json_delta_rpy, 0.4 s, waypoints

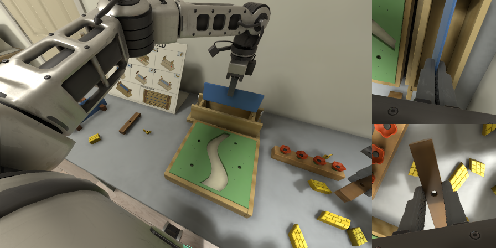R 393 -292 972, 0 0 -100, -69 -73 0, 23. L 555 69 1022, 0 0 -100, 100 4 0, 2. Base. Head 26 47. Camera 112 35 1298, 61 30 -73, 44 -90 0

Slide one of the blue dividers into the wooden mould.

{"right": {"grip": 0.00}, "left": {"position": {"x": 1.6, "y": -4.1, "z": -4.6}, "rotation": {"roll": -0.1, "pitch": 0.1, "yaw": -0.5}, "grip": 0.00}, "head": {"pan": -0.1, "tilt": 0.0}}
